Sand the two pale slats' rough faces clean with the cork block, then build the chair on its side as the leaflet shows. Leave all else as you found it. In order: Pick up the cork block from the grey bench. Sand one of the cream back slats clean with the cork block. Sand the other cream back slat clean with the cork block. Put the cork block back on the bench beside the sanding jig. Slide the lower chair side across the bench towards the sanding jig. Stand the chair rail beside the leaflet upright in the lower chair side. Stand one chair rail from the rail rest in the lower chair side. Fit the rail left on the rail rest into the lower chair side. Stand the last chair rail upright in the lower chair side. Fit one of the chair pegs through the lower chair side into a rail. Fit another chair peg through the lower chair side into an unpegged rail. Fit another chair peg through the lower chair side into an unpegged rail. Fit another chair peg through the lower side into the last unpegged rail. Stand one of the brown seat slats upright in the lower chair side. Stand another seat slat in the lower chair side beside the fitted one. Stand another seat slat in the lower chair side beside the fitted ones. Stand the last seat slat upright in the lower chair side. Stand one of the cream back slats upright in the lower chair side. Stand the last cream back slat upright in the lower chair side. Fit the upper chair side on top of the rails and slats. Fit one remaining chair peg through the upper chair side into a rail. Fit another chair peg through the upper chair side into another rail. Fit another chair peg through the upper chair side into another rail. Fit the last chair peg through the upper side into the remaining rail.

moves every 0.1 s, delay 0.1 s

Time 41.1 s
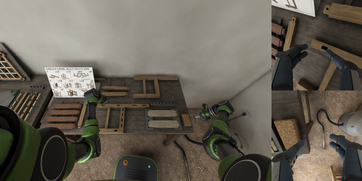C555 R632729336500600500600500501068t500457646i512542647m488542647e595641277 L422723370466593517592529526048t500533645i512468647m488468647e443656271 E508555

hold
B506501496
B516503488
B528505479
B537506472
B545507467
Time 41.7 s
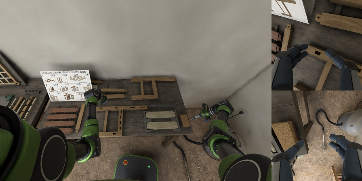C555 R632728337500600500600500501068t500457646i512542647m488542647e595641279 L422723371467593518592528526048t500533645i512468647m488468647e443657274 E508555

B550508464
B552508463
B550508463
L500498497 B546507466
B539506471
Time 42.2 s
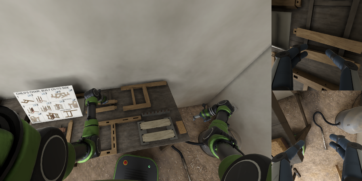C556 R632729335500600500600500501068t500457646i512542647m488542647e595641276 L422723369467593517592529526048t500533645i512468647m488468647e443656270 E508555

B530505478
B518504486
B507502494
hold
hold
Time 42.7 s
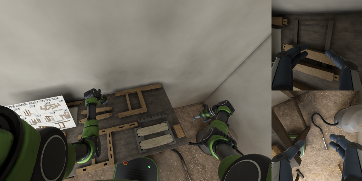C556 R632729335500600500600500501068t500457646i512542647m488542647e594641275 L422723368466593517592529526048t500533645i512468647m488468647e443657270 E508555

hold
hold
hold
hold
hold
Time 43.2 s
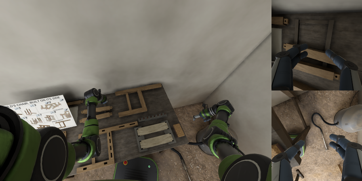C555 R632729336500600500600500501068t500457646i512542647m488542647e595641276 L422723370466593517592529526048t500533645i512468647m488468647e443656271 E508555

hold
hold
hold
hold
L496500500t500501500i500499500m500499500
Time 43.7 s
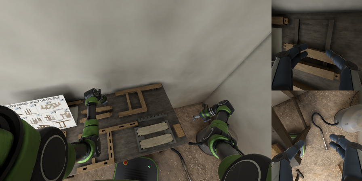C555 R632729336500600500600500501068t500457646i512542647m488542647e595641277 L422723370466593517592529526048t500533645i512468647m488468647e443656272 E508555

L478500501501498504500t500509500i500491500m500491500
L457500502502496508500t500518500i500483500m500483500
L441501503503494512500t500524500i500476500m500476500
L435501503504494513500t500526500i500474500m500474500
L433501504504494513500
